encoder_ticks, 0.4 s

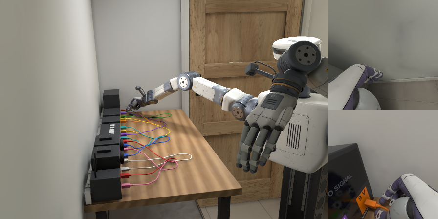R joints -14 108 -75 46 -66 -5 -62, 193 -1027 36, 59 -47 -66, -51 -85 14, 3, tips 15 34 125, 16 61 125, 6 43 74, -10 40 66, -22 39 60. L joints 111 35 -72 85 76 -98 47, 601 170 277, 0 0 -100, -100 0 0, 96, tips 15 12 123, 21 -106 124, 4 -106 125, -13 -107 122, -28 -104 102. Torso joints 541. Base. Camera 1104 463 551, -61 -74 -29, -77 64 -2
1892,3275,1200,2570,1296,1986,1344,3,15,34,125,16,61,125,6,43,74,-10,40,66,-22,39,60,3316,2447,1232,3018,2918,935,2585,96,15,12,123,21,-106,124,4,-106,125,-13,-107,122,-28,-104,102,541,0,0,2048

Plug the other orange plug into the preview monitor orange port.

1913,3269,1207,2559,1271,2002,1345,0,15,40,125,16,56,125,6,43,74,-10,40,66,-21,39,59,3315,2447,1232,3017,2918,935,2585,96,15,12,123,21,-106,124,4,-106,125,-13,-107,122,-28,-104,102,541,0,0,2048
